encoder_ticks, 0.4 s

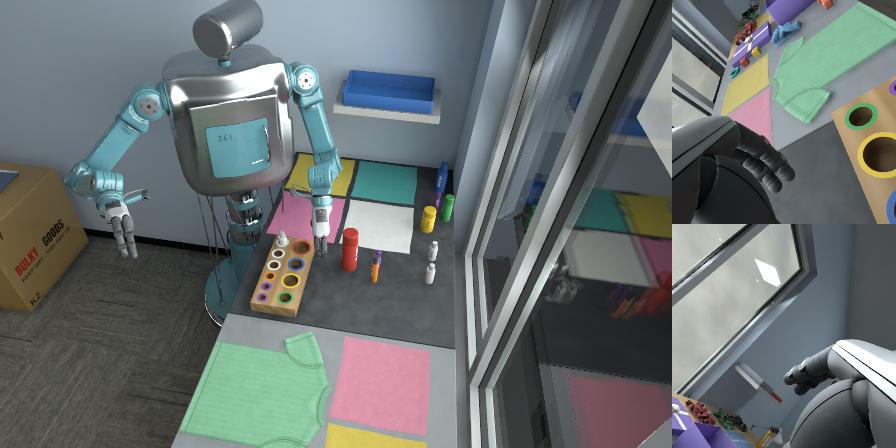R joints 14 50 2 122 26 -40 29, 558 -350 383, 74 6 -67, 66 6 74, 96, tips 15 -12 123, 21 106 124, 4 106 125. L joints 20 13 -21 114 12 -86 13, 475 148 143, -1 -1 -100, -97 23 1, 46, tips 15 -16 125, 21 -77 126, 4 -77 125. Torso joints 357. Base. Camera 1444 -196 1193, -68 28 -68, 36 93 2
2210,2613,2074,3435,2340,1591,2374,96,15,-12,123,21,106,124,4,106,125,2271,2196,1813,3340,2179,1073,2196,46,15,-16,125,21,-77,126,4,-77,125,357,0,0,2048

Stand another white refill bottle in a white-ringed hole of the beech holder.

2210,2613,2074,3435,2341,1592,2374,96,15,-12,123,21,106,124,4,106,125,2360,2189,1873,3207,2148,1089,2234,46,15,-16,125,21,-77,126,4,-77,125,357,0,0,2048
